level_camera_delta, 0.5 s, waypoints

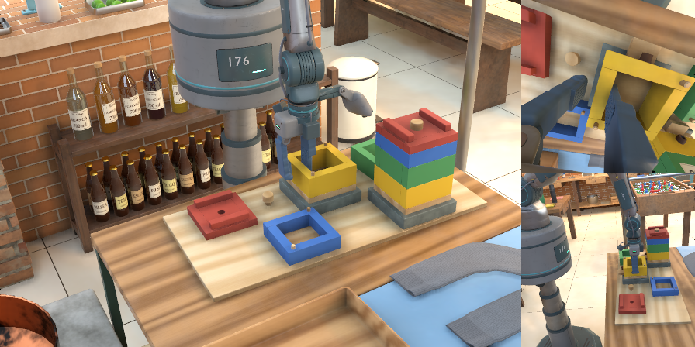R 56 785 1298, 0 100 1, 90 0 43, 34. Camera 879, -3 52 85, 100 5 0

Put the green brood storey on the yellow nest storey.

R505479502
